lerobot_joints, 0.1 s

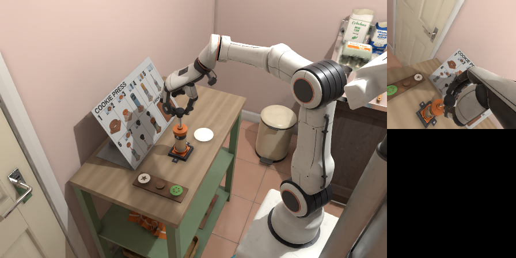R joints 26 4 105 20 62 -88, 588 -128 232, 0 0 -100, 89 45 0, 30, tips 22 42 176, 34 93 177, 9 93 177, -14 61 79, -31 59 72. Torso joints 511. Base. Camera 28 691 1057, 38 -62 -68, -85 -52 0
{"j1.pos": 26.5, "j2.pos": 4.3, "j3.pos": 104.8, "j4.pos": 20.4, "j5.pos": 62.1, "j6.pos": -88.0, "grip.pos": 22, "thumb_x.pos": 21.5, "thumb_y.pos": 41.9, "thumb_z.pos": 175.6, "index_x.pos": 34.1, "index_y.pos": 93.0, "index_z.pos": 177.5, "middle_x.pos": 9.1, "middle_y.pos": 93.0, "middle_z.pos": 177.0, "ring_x.pos": -14.2, "ring_y.pos": 61.2, "ring_z.pos": 79.4, "little_x.pos": -31.3, "little_y.pos": 59.4, "little_z.pos": 72.0, "t1.pos": 510.8, "forward.pos": 0.0, "left.pos": 0.0, "turn_left.pos": 0.0}

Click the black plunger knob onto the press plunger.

{"j1.pos": 26.4, "j2.pos": 4.0, "j3.pos": 103.9, "j4.pos": 19.3, "j5.pos": 63.3, "j6.pos": -87.3, "grip.pos": 11, "thumb_x.pos": 24.5, "thumb_y.pos": 74.9, "thumb_z.pos": 163.5, "index_x.pos": 30.8, "index_y.pos": 76.1, "index_z.pos": 172.5, "middle_x.pos": 8.5, "middle_y.pos": 77.1, "middle_z.pos": 171.0, "ring_x.pos": -14.4, "ring_y.pos": 61.6, "ring_z.pos": 79.1, "little_x.pos": -30.8, "little_y.pos": 59.4, "little_z.pos": 72.0, "t1.pos": 511.0, "forward.pos": 0.0, "left.pos": 0.0, "turn_left.pos": 0.0}
